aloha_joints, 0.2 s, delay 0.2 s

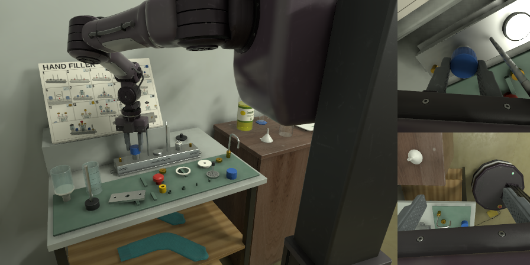R joints 152 58 -146 115 -79 26 -151, 420 -332 363, -1 0 -100, -96 -26 1, 110. L joints 78 45 -105 69 -66 0 91, 539 333 88, 0 0 -100, -41 -91 0, 37. Torso joints 840. Camera -404 382 531, 88 -28 -39, -31 -95 1
[1.369, 0.783, -1.830, 1.198, -1.146, 0.006, 1.580, 0.34, 2.651, 1.014, -2.551, 2.005, -1.377, 0.454, -2.636, 1.00, 0.840]

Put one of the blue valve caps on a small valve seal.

[1.468, 0.749, -2.019, 1.205, -1.057, 0.103, 0.776, 0.29, 2.649, 1.012, -2.551, 2.004, -1.375, 0.453, -2.636, 1.00, 0.841]
